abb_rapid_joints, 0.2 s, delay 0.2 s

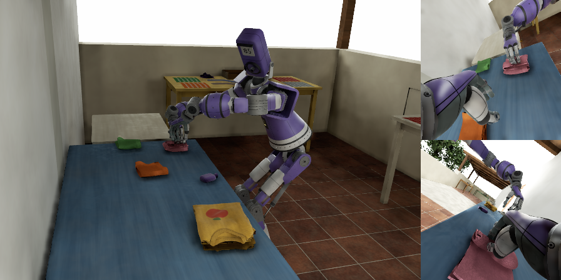R joints 78 36 -50 79 116 -65 -74, 532 -55 843, 0 47 -88, 0 88 47, 4, tips 12 43 121, 20 60 125, 4 62 126, -13 58 122. L joints 134 53 -109 89 117 -49 -32, 577 188 942, 0 0 -100, -53 85 0, 36, tips 14 -21 124, 21 -72 125, 4 -72 126, -13 -73 121. Torso joints 372. Base. Camera 946 1940 1560, -27 -91 -32, -96 27 5
T_ROB_R: MoveAbsJ [77.7,36.3,-50.1,78.5,116.3,-64.8,-73.9], vmax, fine, tool0;
T_ROB_R: g_MoveTo 3.5;
T_ROB_R: Set_thumb [12.5,42.6,121.3];
T_ROB_R: Set_index [20.4,60.4,125.2];
T_ROB_R: Set_middle [3.5,61.9,125.7];
T_ROB_R: Set_ring [-12.6,57.7,122.4];
T_ROB_L: MoveAbsJ [134.0,52.8,-109.0,89.4,116.9,-48.8,-31.7], vmax, fine, tool0;
T_ROB_L: g_MoveTo 35.8;
T_ROB_L: Set_thumb [14.5,-21.1,124.3];
T_ROB_L: Set_index [21.0,-71.8,125.5];
T_ROB_L: Set_middle [4.0,-72.0,125.5];
T_ROB_L: Set_ring [-12.6,-72.7,121.4];
Set_torso [371.9];
Set_base [0.0,0.0,0.0];

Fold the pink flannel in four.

T_ROB_R: MoveAbsJ [77.0,36.2,-49.5,77.1,117.0,-65.6,-75.7], vmax, fine, tool0;
T_ROB_R: g_MoveTo 0.0;
T_ROB_R: Set_thumb [19.1,67.6,108.7];
T_ROB_R: Set_index [19.8,41.3,116.9];
T_ROB_R: Set_middle [4.3,49.9,120.5];
T_ROB_R: Set_ring [-12.9,55.7,121.6];
T_ROB_L: MoveAbsJ [134.2,51.9,-109.1,89.6,116.2,-48.7,-30.5], vmax, fine, tool0;
T_ROB_L: g_MoveTo 35.9;
T_ROB_L: Set_thumb [14.6,-20.9,124.3];
T_ROB_L: Set_index [21.0,-71.9,125.3];
T_ROB_L: Set_middle [4.0,-71.6,125.5];
T_ROB_L: Set_ring [-12.6,-72.0,121.3];
